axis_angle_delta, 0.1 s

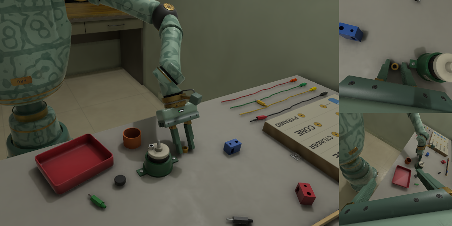R 435 -84 294, -19 72 -66, 72 56 40, 110. L 584 353 17, 52 0 -85, -3 -100 -1, 30. Base. Camera 1016 7 484, -70 46 -54, 52 85 5

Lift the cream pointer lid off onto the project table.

right position: 0.0 0.0 0.0
left position: 0.0 0.1 0.6
base: 0.0 0.0 0.0
